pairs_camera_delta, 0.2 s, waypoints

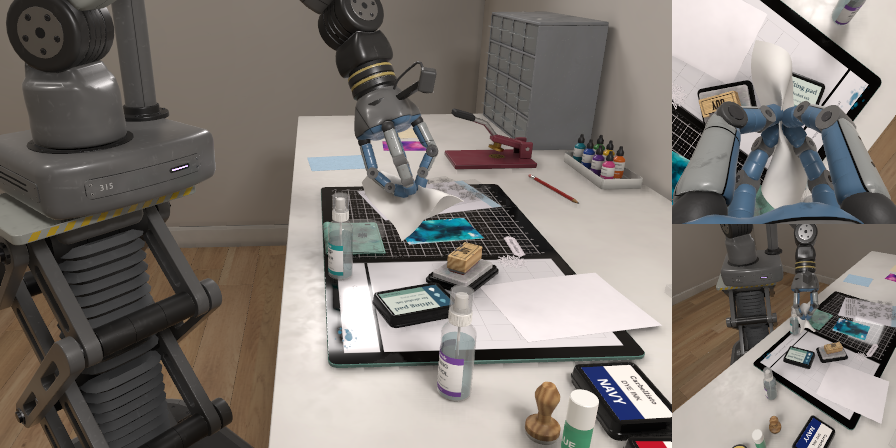R 93 -46 758, 33 94 -5, -93 33 16, 5, tips 0 -10 121, 7 0 120, 0 8 120, -8 0 120. Camera 408, -1 -92 -38

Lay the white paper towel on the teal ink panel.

position x=+15 y=-4 z=+51 rotation rx=+0.0 ry=-5.0 rz=-2.2 grip=-5 thumb thumb_x=+0 thumb_y=+16 thumb_z=-11 index index_x=-22 index_y=+0 index_z=-17 middle middle_x=+0 middle_y=-23 middle_z=-18 ring ring_x=+25 ring_y=+0 ring_z=-18
